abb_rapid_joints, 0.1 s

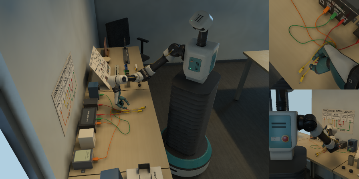R joints 27 38 90 60 -107 48, 455 -355 68, -40 66 -63, 65 -28 -70, 7, tips 15 31 124, 16 62 125, 7 44 74, -10 40 66, -21 39 59. Torso joints 305. Base. Camera 1369 388 1048, -66 -48 -58, -58 82 -1
MoveAbsJ [26.9,38.2,90.1,60.3,-107.4,48.5], vmax, fine, tool0;
g_MoveTo 6.8;
Set_thumb [15.2,31.4,124.2];
Set_index [15.6,62.3,125.2];
Set_middle [6.6,44.1,74.3];
Set_ring [-9.8,40.0,65.6];
Set_little [-21.5,39.4,59.4];
Set_torso [305.4];
Set_base [0.0,0.0,0.0];

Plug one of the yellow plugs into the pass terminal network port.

MoveAbsJ [25.7,39.7,89.8,66.1,-105.1,40.5], vmax, fine, tool0;
g_MoveTo 6.6;
Set_thumb [15.0,31.9,124.1];
Set_index [15.5,62.6,125.2];
Set_middle [6.5,43.4,73.8];
Set_ring [-9.8,39.2,65.6];
Set_little [-21.3,39.3,59.5];
Set_base [0.1,0.0,0.0];
